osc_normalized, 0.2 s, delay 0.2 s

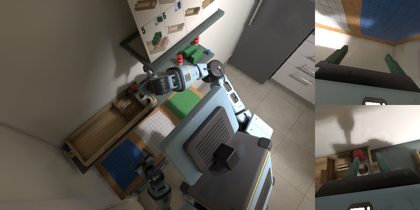R 638 -164 1172, 69 -16 -70, -22 -98 0, 50. L 502 140 856, 80 -17 -57, 20 98 -1, 110. Base. Camera 253 212 1978, 27 -35 -90, -84 -54 -4

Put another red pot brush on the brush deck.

[-0.099, -0.246, -0.001, 0.000, 0.000, 0.000, 0.10, 0.000, 0.000, 0.000, 0.000, 0.000, 0.000, -1.00, 0.000, 0.000, 0.000]
